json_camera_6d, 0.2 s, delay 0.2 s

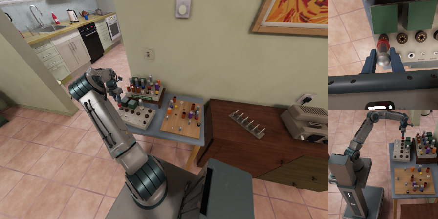R -361 -73 923, 0 68 73, 94 26 -24, 26. Base. Head -67 47. Camera 772, 0 -68 -73
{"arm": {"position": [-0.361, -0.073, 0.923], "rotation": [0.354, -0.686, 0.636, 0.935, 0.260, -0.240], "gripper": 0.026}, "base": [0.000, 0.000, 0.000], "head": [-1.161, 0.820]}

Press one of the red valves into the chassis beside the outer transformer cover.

{"arm": {"position": [-0.362, -0.066, 0.929], "rotation": [0.353, -0.686, 0.636, 0.935, 0.259, -0.240], "gripper": 0.000}, "base": [0.000, 0.000, 0.000], "head": [-1.160, 0.820]}
